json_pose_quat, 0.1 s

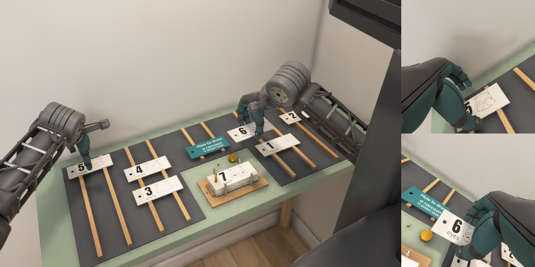R 611 -118 906, 3 1 -100, 99 11 3, 48, tips 15 15 125, 24 78 126, 6 78 125, -10 41 64. L 705 320 872, 2 0 -100, -99 -12 -2, 61, tips 15 -9 124, 24 -84 126, 6 -85 125, -10 -40 66. Base. Camera -22 193 1469, 75 -20 -63, -31 -95 -6
{"right": {"position": [0.611, -0.118, 0.906], "rotation": [0.006, 0.667, 0.745, 0.012], "gripper": 0.048, "thumb": [0.015, 0.015, 0.125], "index": [0.024, 0.078, 0.126], "middle": [0.006, 0.078, 0.125], "ring": [-0.010, 0.041, 0.064]}, "left": {"position": [0.705, 0.320, 0.872], "rotation": [0.009, -0.749, 0.662, -0.008], "gripper": 0.061, "thumb": [0.015, -0.009, 0.124], "index": [0.024, -0.084, 0.126], "middle": [0.006, -0.085, 0.125], "ring": [-0.010, -0.040, 0.066]}, "base": [0.000, 0.000, 0.000]}

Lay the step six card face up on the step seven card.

{"right": {"position": [0.572, -0.080, 0.910], "rotation": [0.005, 0.667, 0.745, 0.010], "gripper": 0.044, "thumb": [0.015, 0.018, 0.125], "index": [0.024, 0.076, 0.125], "middle": [0.006, 0.076, 0.126]}, "left": {"gripper": 0.062, "thumb": [0.015, -0.008, 0.124]}}
